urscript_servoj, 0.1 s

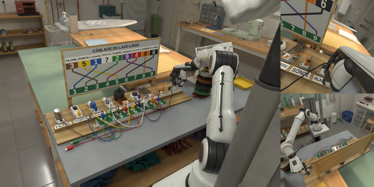R joints 42 42 71 29 57 -73, 699 -382 62, 6 22 -97, 99 -9 4, 2, tips 22 49 154, 26 81 157, 9 64 88, -14 62 79, -31 60 72. Torso joints 401. Base. Camera -200 540 727, 70 -50 -51, -55 -83 6
servoj([0.7411, 0.7332, 1.2305, 0.5052, 0.9976, -1.2734])
rq_move(252)
set_thumb([0.022, 0.049, 0.154])
set_index([0.026, 0.081, 0.157])
set_middle([0.009, 0.064, 0.088])
set_ring([-0.014, 0.062, 0.079])
set_little([-0.031, 0.060, 0.072])
set_torso([0.401])
set_base([0.000, 0.000, 0.0000])

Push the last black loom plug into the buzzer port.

servoj([0.7391, 0.7469, 1.2399, 0.5271, 0.9727, -1.2736])
rq_move(255)
set_thumb([0.025, 0.061, 0.149])
set_index([0.028, 0.070, 0.151])
set_middle([0.010, 0.064, 0.088])
set_ring([-0.014, 0.062, 0.078])
set_base([0.000, 0.000, 0.0001])
